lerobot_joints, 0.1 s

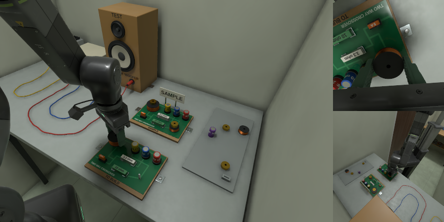R joints -53 37 117 -1 25 40, 315 226 859, 1 0 -100, -22 97 0, 51. Torso joints 477. Base. Camera 243 -175 1310, 40 64 -66, 87 -50 5
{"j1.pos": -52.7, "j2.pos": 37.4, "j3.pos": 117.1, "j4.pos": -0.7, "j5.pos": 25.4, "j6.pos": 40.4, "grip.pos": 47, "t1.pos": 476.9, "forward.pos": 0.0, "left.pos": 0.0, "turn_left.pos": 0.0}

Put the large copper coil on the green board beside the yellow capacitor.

{"j1.pos": -52.7, "j2.pos": 39.4, "j3.pos": 117.2, "j4.pos": -0.7, "j5.pos": 23.3, "j6.pos": 40.5, "grip.pos": 38, "t1.pos": 477.0, "forward.pos": -0.1, "left.pos": 0.1, "turn_left.pos": 0.0}
